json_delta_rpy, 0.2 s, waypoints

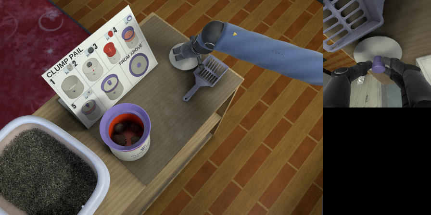R 943 -599 56, 44 -17 -88, 38 92 2, 24, tips 0 -23 176, 15 20 177, -15 26 178. Base. Camera 444 -28 1173, 30 -26 -92, -65 -76 0

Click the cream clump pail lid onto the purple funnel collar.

{"arm": {"position": {"x": -0.1, "y": 0.1, "z": 21.9}, "grip": 0.05, "thumb": {"thumb_x": 0.0, "thumb_y": 12.8, "thumb_z": -4.5}, "index": {"index_x": 0.0, "index_y": -7.9, "index_z": -2.4}, "middle": {"middle_x": 0.0, "middle_y": -14.8, "middle_z": -4.3}}}
